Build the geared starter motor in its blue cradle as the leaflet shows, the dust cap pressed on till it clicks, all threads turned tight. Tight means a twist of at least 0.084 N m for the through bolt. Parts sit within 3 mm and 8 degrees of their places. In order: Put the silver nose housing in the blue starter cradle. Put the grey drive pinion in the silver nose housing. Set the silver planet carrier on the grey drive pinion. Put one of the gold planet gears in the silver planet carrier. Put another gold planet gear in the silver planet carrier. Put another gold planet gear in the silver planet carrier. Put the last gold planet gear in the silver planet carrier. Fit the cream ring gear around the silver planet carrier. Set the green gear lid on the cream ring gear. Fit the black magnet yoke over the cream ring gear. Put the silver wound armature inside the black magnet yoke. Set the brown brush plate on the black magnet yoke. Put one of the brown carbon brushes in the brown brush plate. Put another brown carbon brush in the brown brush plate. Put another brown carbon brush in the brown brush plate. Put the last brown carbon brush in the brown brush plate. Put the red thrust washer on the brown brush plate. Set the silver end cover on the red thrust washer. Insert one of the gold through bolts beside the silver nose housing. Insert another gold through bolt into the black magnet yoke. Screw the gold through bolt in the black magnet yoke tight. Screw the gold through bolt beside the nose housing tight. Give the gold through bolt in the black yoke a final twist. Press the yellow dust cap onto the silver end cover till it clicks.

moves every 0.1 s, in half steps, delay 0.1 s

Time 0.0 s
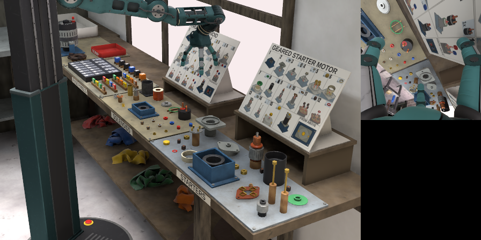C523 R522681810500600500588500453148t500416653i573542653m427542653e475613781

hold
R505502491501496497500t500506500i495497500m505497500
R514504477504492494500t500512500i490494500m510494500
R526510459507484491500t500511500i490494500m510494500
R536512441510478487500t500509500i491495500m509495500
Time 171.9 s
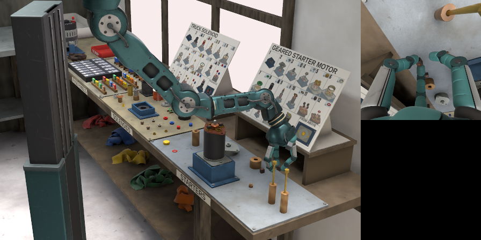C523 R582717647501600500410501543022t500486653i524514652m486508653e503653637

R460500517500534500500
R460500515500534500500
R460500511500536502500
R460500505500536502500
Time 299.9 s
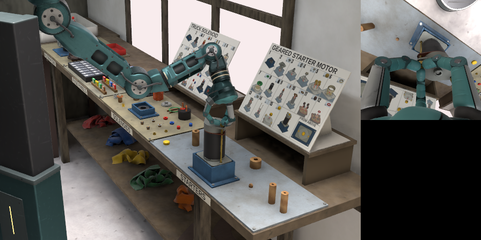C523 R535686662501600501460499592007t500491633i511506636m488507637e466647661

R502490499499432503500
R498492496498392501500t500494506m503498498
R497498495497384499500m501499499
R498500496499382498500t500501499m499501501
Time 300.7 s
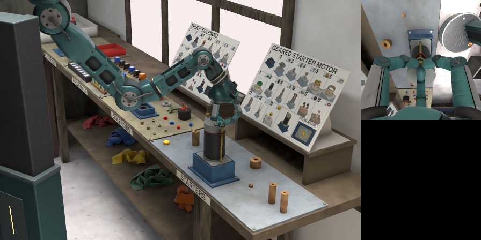C523 R535685661500600500400500505007t500488637i510506637m491505635e459655653

R500514500501594502500
R500514500501616502500m498501504
R502514499499622503500t500501500
R502512499497622504500m497502505
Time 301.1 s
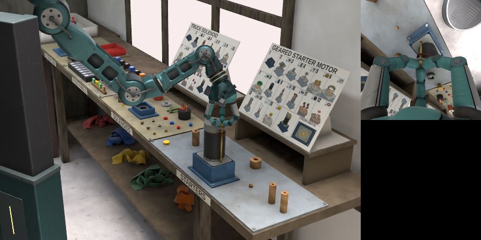C523 R535686662501600502426500567006t500488636i510506636m491505634e461652658

R501510497496604502500
R501500497498522501500m496502506
R501490497498434501500t500501500
R499492498498392501500m496503506
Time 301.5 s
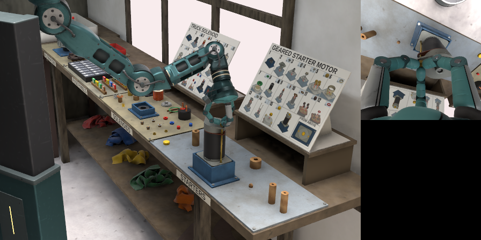C523 R535685662500600501456499590007t500488636i511506637m491505636e467645661

R499498498497382499500
R497502499499382498500m498501502
R497504499500390500500m498501501
R499514498500432500500m498501500
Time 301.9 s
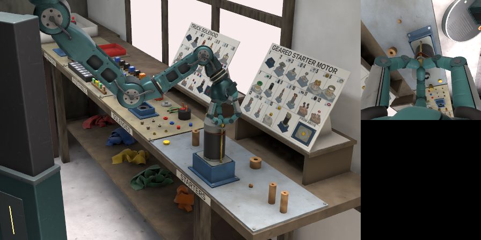C523 R535684661500600500403500524008t500489636i510506637m489507639e460653656

R502520499500484500500m501500498
R500518500500546500500t500499501m502499497
R496514500501596502500t500497503m503498497
R498514501499616503500
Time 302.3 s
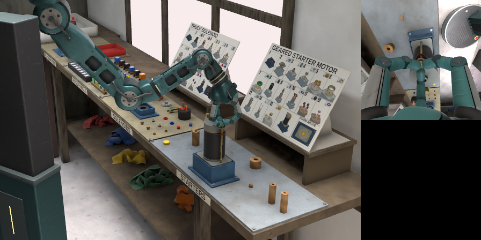C523 R535686661501600501404501529008t500491633i510506636m487507638e458655654

R500512500499620503500t500496504m504498497
R500512500499622503500t500496505
R500510500499606503500t500495506m504498498
R502498499498522501500
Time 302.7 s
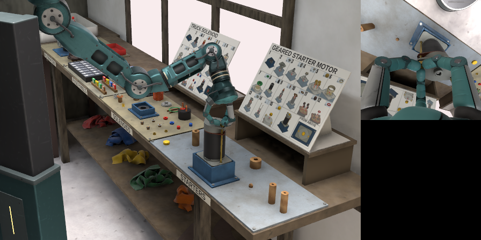C523 R535686662501600501460499592007t500491633i511506636m488507637e466647661

R502490499498434501500t500494507m504498498
R499492498498392501500t500494506
R498498496498382501500m501499499
R498500496500382500500t500501499m499501501
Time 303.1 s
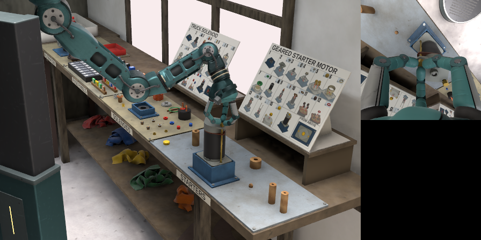C523 R535685662499600500422499563008t500485640i510506637m491505635e463650659

R499500498501392497500t500504497
R502500499501432497500t500504496
hold
R500500500
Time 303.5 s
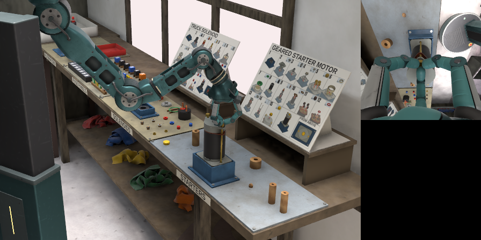C523 R536685661500600500400500504007t500488637i510506637m490506636e459655653

R498500501500500500500
hold
R498502501
R500510500
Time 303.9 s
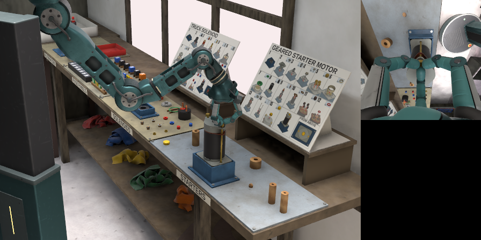C523 R535685661500600500400500504007t500488636i510506637m490506636e458655653

R500518500500508500500
R497516499501550502500t500499501
R497516499499594503500m499501502
R500514500499616503500t500498503
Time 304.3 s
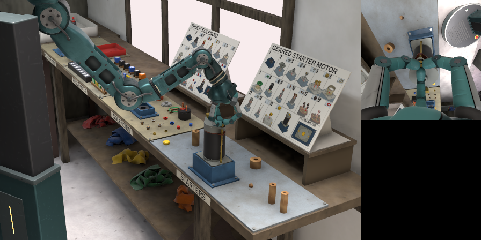C523 R535686661501600501404500529005t500490634i510506637m491505634e458655654

R500514500499620503500m498501503
R502514499499620503500t500497504m498501504
R502512499499604503500
R502502499498520501500t500496505m497502505
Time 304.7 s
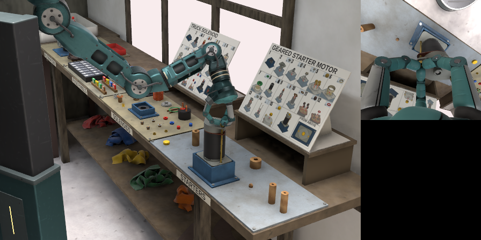C523 R535686662501600501461499592005t500490634i510506637m491505634e466647661

R502492499498432501500
R501494497499392503500t500496504
R498500496498382501500t500498502
R496500497499382498500t500501499m500500499
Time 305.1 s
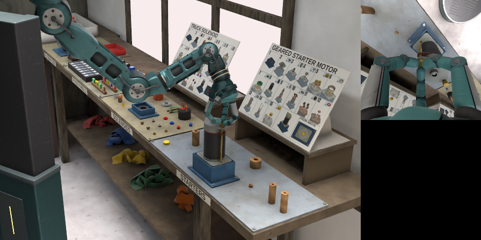C523 R536685661499600500423499563010t500486639i510506637m488507639e463650659

R499502498501390497500t500502498m502499498
R502510499502432499500t500502497m502499497
R502518499502484499500
R499516498500546500500
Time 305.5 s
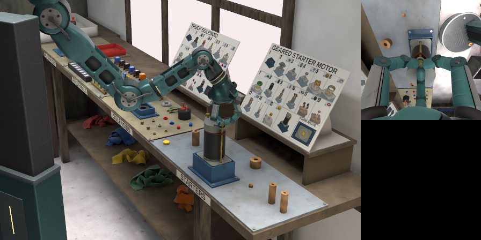C523 R535685661500600500400500505009t500488637i510506637m488507637e458655653

R499514498499596503500m502499499
R499512498499616503500
R500512500501620502500m503498500
R500512500500622500500t500501502
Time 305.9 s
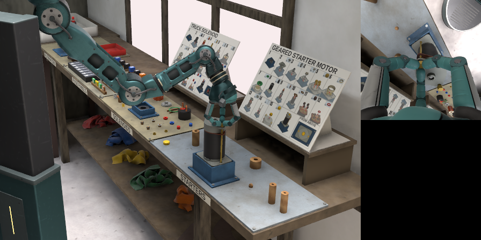C523 R535686662500600501425500567009t500488635i510506636m488507636e461652658

R501508497498606501500
R501496497496522502500m503498500
R499486498498434501500
R499488498500392500500m503498499
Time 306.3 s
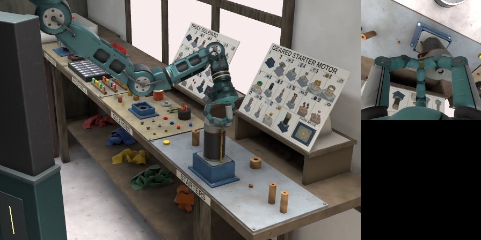C523 R536686662500600500456500590009t500488638i512507637m489506637e467645662

R498496496500382500500
R497498495499382498500i498499499m503498498
R498502496499390498500t500501499i498499499
R498510496500432500500t500501498
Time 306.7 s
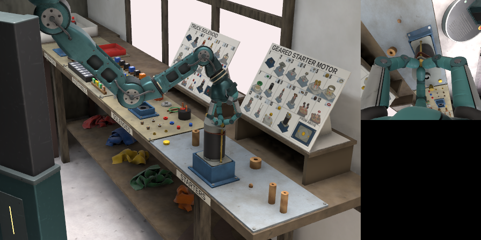C523 R535685662500600500403500524008t500488638i510506637m489507638e460654656

R498518496500484500500m504498497
R498518496501546502500i501500500
R498516496501594502500t500501499i501501501m505497497
R498516496499616503500i502501502
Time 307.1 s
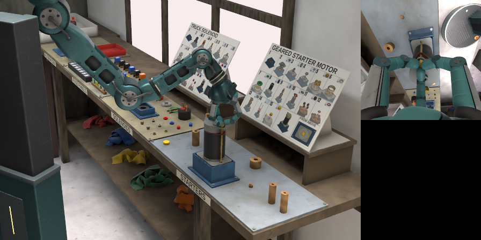C523 R535686662501600501404501528007t500487636i509505634m489506637e458655655

R501514497499622503500t500502499i502501503
R501514497499622503500i503502504
R498510496499606503500i503502505
R498500496499522503500
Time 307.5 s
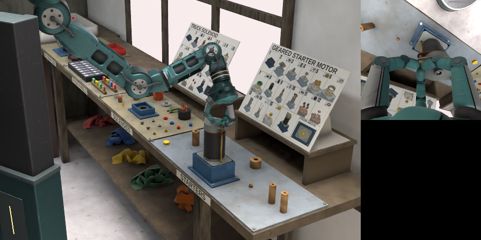C523 R535686662501600501460500592007t500488636i509505634m489506637e466647661

R499490498498434501500t500501500i504502506m505497497
R496492497498392501500
R496498496498384501500
R496502496500382500500t500499501m498501501
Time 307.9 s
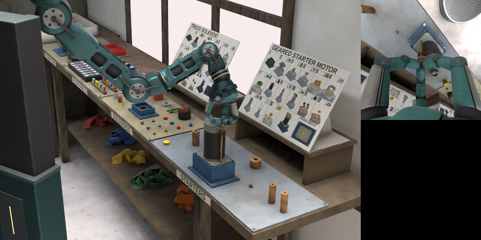C523 R536685662499600500422499563005t500489636i511506638m493504634e463650659

R499504498501390497500i500500499m497502502
R502510499501432497500i498499497
R503518501500486500500
R498518501501546502500m499501501
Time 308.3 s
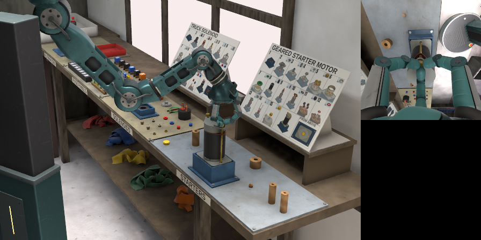C523 R536685661501600500400501505006t500490635i511506637m491505635e458655653

R496516502499594503500
R498516501499616503500t500498503m497502503
R500514500499622503500t500497503m497502504
R501514502499622503500t500497504m496502504
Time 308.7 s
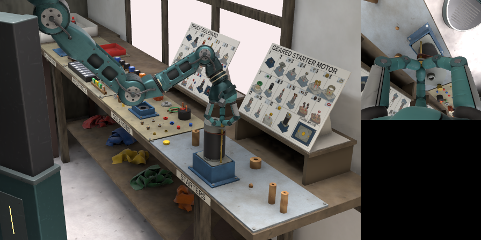C523 R535686661501600501425500566005t500490634i511506636m492505634e461652658

R503512501499606503500m496502505
R502502499498522501500t500496505m495503505
R502492499496434502500m495503506
R500494500496392502500t500496505
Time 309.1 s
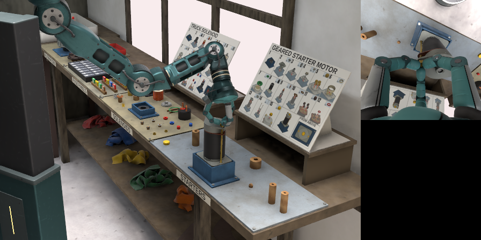C523 R535685662501600501456499590007t500489636i511506637m490506636e467645661

R499500498498382501500t500499500
R496500497500382500500t500502498m501500499
R496500497502390499500t500502497m502499497
R499510498501432497500
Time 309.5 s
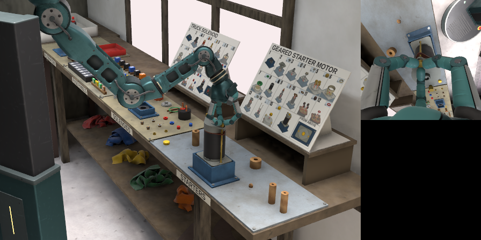C523 R535685661499600500403499524010t500487638i511506636m488507639e460653656

R502520499500484500500m502499498
R500516500501546502500
R497512499501596502500
R499510498499616503500m503499500
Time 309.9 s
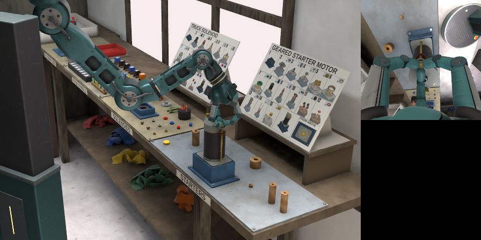C523 R535686662500600501404500528009t500488636i511506636m488507636e458655654

R500510500499620503500t500501501
R500508500498622501500
R501502497498606501500m504498499
R501488497498522501500i498499500
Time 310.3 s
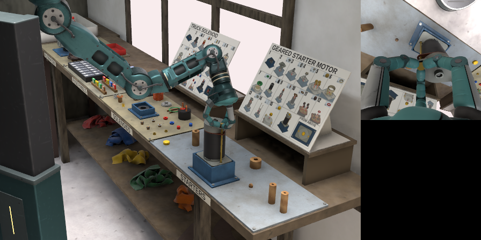C523 R535687662500600501461499592010t500487637i512507637m488507637e465648661

R499478498498432501500t500502499m504498498
R498484496498388501500
R496496497499382498500i497498498m503498497
R498500496499382498500
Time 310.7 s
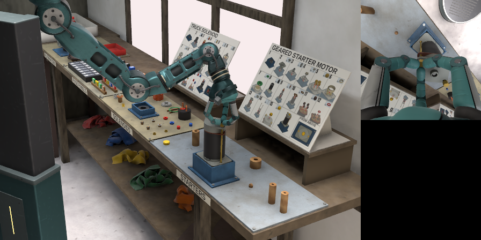C523 R535685662499600500423499563008t500489637i511506638m489506638e463650659

R500500496500390500500t500499500
R503500496501430497500t500499500m504498497
Ri501500500m501499499
R500500500m499501501
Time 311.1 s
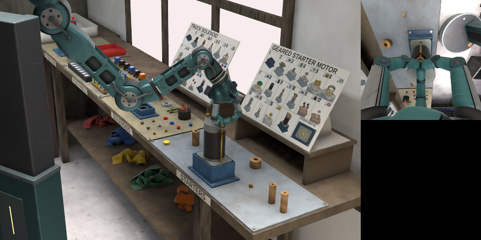C523 R536685661500600500400500504004t500488636i509505636m492505635e458655653

Rm498501502
hold
hold
R500500500
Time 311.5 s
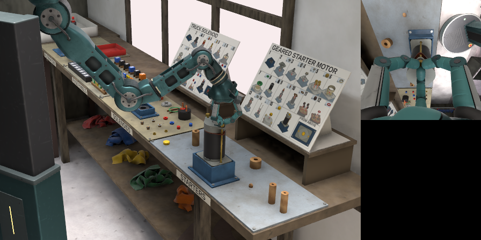C523 R535685661501600500400501505006t500488636i510506636m491505637e458655653

R499500503
R499500503
hold
hold
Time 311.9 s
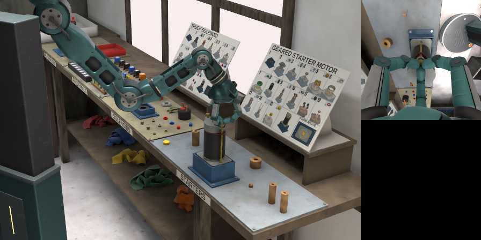C523 R535685662501600500400501505006t500488636i510506636m490506637e458655653

R500510500
R500520500501508502500
R497518499499548503500
R497518499499594503500i501501501m499501501
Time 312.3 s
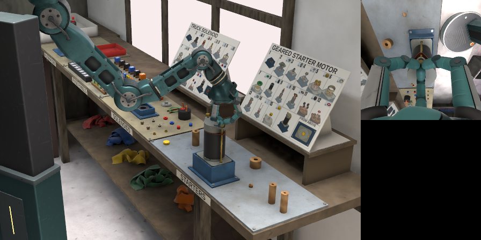C523 R535685662501600501401501512005t500489635i509505635m491505635e458655653

R500516500499614503500t500499502i502501502
R500516500499618503500m498501503
R502516499499620503500t500498503i502501503
R502514499499604503500i502501503
